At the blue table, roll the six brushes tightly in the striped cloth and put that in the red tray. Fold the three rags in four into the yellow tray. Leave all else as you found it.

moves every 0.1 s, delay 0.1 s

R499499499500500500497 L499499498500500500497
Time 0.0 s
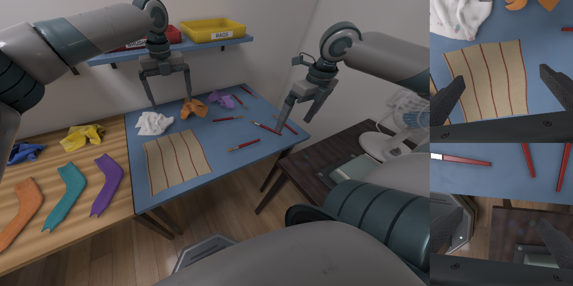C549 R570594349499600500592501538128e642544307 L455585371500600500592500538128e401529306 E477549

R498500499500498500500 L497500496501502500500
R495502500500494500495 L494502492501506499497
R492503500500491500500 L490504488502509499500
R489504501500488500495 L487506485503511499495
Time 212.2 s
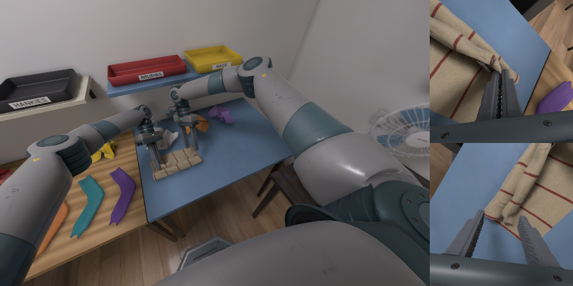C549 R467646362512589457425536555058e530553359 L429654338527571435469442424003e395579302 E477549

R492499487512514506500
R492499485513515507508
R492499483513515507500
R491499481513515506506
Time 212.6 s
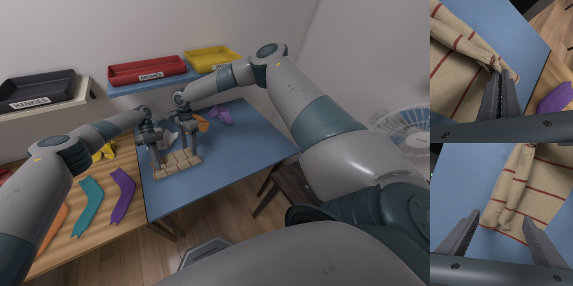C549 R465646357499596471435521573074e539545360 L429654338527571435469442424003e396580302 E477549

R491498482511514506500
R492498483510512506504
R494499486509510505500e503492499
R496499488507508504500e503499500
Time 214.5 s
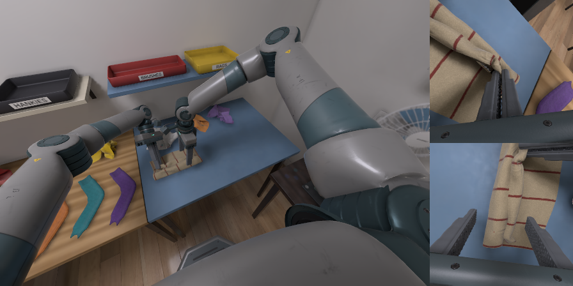C549 R460646349485599492452500588084e543536360 L429654338527571435469442424003e396579302 E477549

R499517500
R500524499
R500526499
R500524499
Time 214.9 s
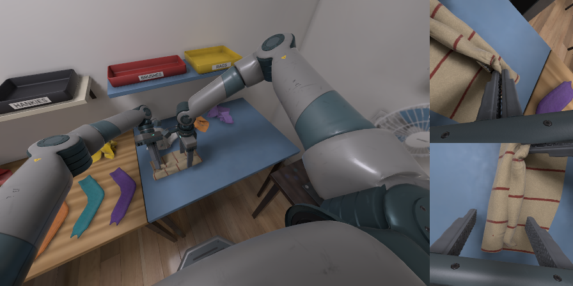C549 R460652350485599492452500588084e542539360 L429654338527571435469442424003e396579302 E477549

R500522499500500501497e494517501
R500517499
R500513499500500500496
R501508498
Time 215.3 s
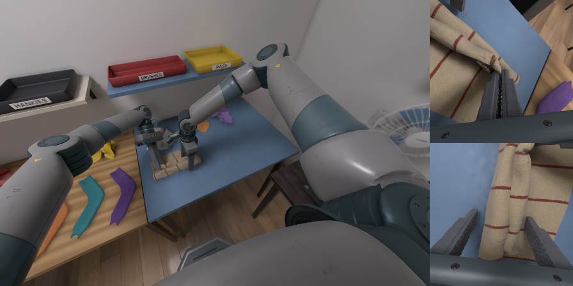C549 R460660350485598491452500588077e540545360 L429655338527571435469442424003e396580302 E477549

R501503497501500500496e503511501
R502500495e504508500
R502499495500501500496 Le504500503
R501499496
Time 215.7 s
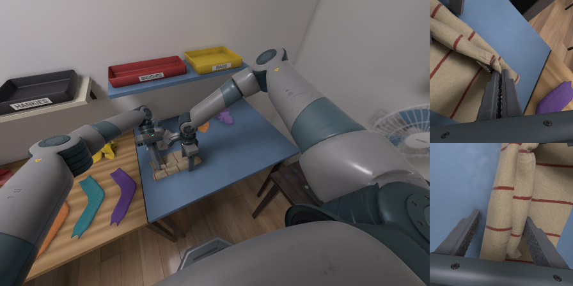C549 R461662349485599492452500588069e540547361 L429654338527571435469442424003e396579302 E477549

R500498497500500500496 L500498499
R501500497
R501500498500500500496
R501499499500500500500
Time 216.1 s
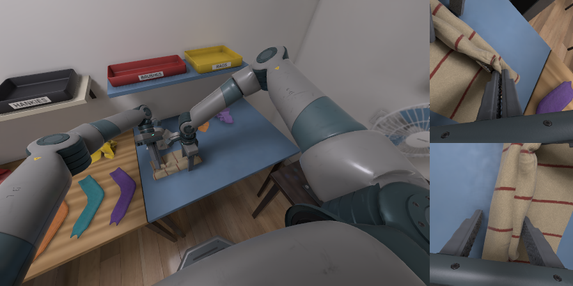C549 R461661348485599492452500588061e540547361 L429654338527571435469442424003e396578302 E477549

R500499499500500500496
R500499498
R500499498500500500496
hold
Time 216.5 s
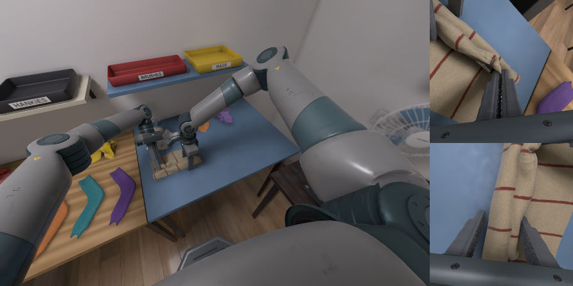C549 R461661348485598492452500588053e541547361 L429654338527571435469442424003e396578302 E477549

R500499499500500500496
hold
R500499499500500500496
hold
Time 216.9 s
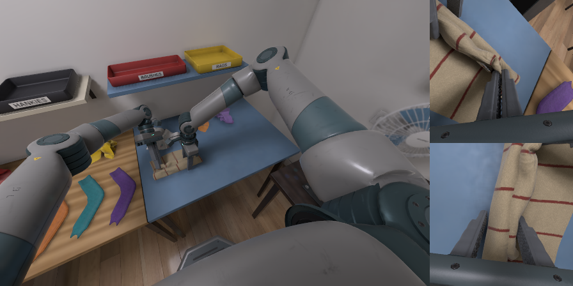C549 R461661348485598491452500588045e541547361 L429654338527571435469442424003e396578302 E477549

R501499498501500500496
hold
R500499499500500500497
hold
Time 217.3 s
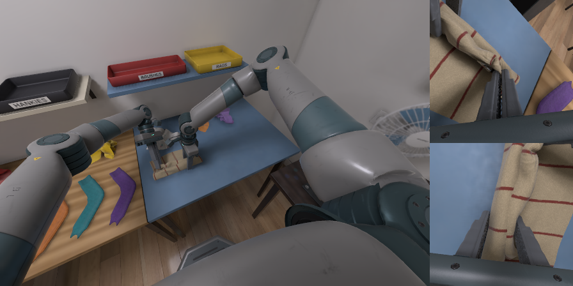C549 R461661348485599492452500588038e541547361 L429654338527571435469442424003e396578302 E477549

hold
hold
hold
R500499499500500500496
hold
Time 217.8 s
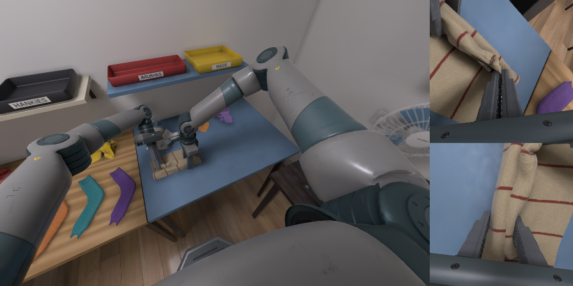C549 R461661348485598492452500588038e541547361 L429654338527571435469442424003e396578302 E477549

R500499499501500500496
hold
R501499498500500500496
hold
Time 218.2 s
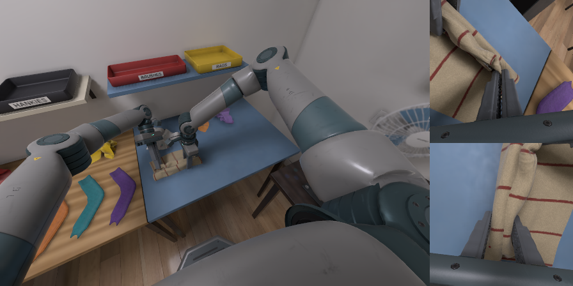C549 R461661348485599492452500588033e540547360 L429654338527571435469442424003e396578302 E477549

R500499499500500500496
R500499499
hold
hold
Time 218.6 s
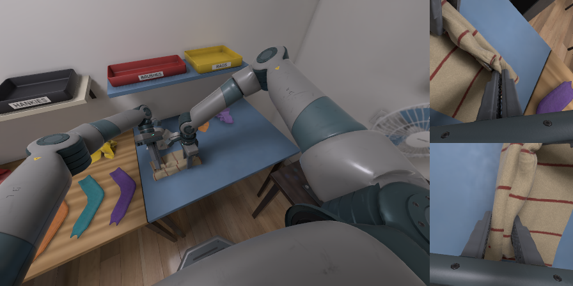C549 R461661348485599492452500588033e541547361 L429654338527571435469442424003e396578302 E477549

hold
hold
hold
hold
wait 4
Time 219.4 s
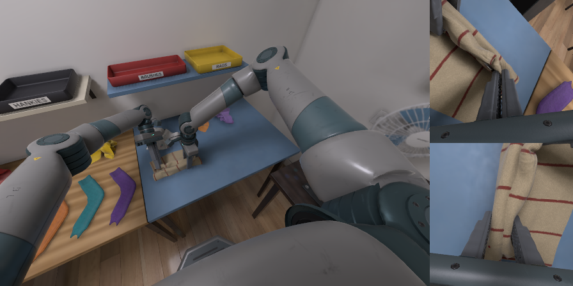C549 R461661348485599492452500588033e541547361 L429654338527571435469442424003e396578302 E477549

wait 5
L500500499
L500501500
L500502500
L499503500
hold
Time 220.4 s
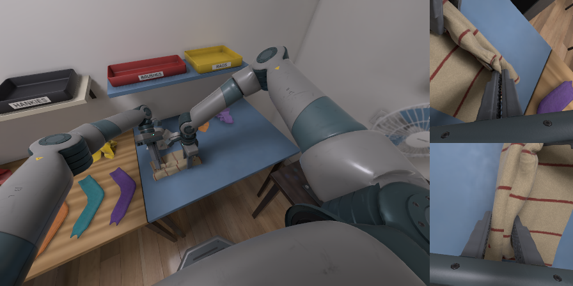C549 R461661348485599492453500588033e541547361 L429655339527571435469442424003e397579303 E477549

hold
hold
hold
L501499498500500500511
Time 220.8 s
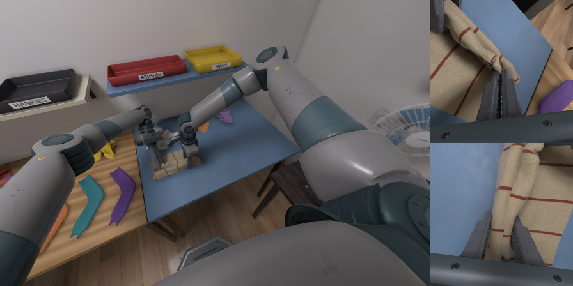C549 R461661348485599492453500588033e540547361 L429655339527571435469442424003e397579303 E477549

hold
hold
hold
hold
hold
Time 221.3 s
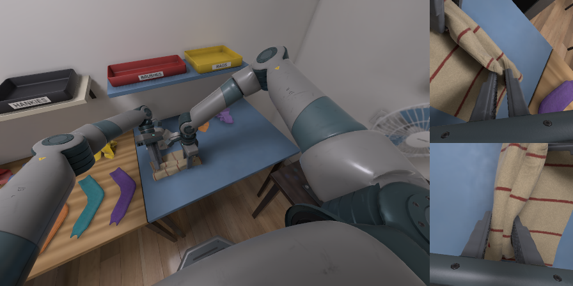C549 R461661348485599492452500588033e541547361 L429655339527571435469442425014e397579303 E477549

hold
L499499498
hold
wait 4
L500496499502500501505
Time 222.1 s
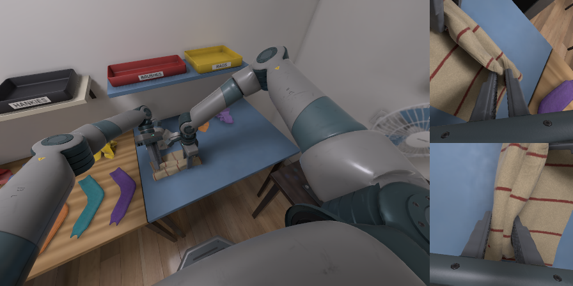C549 R461661348485599492452500588033e541547361 L429655339527571435469442425014e397579303 E477549

L499493501505500502512
L498490502507500503500
L498489502509499503503
L499490501509498504500
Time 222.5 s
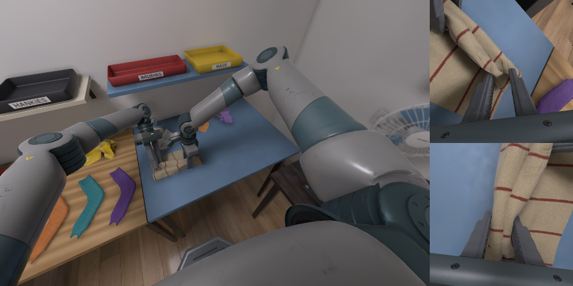C549 R461661348485599492452500588033e541547360 L429653339525575439470446421029e393577301 E477549

L499490499510497505500
L500491498511496507500
L501492497512494507505
L502492497513492507500
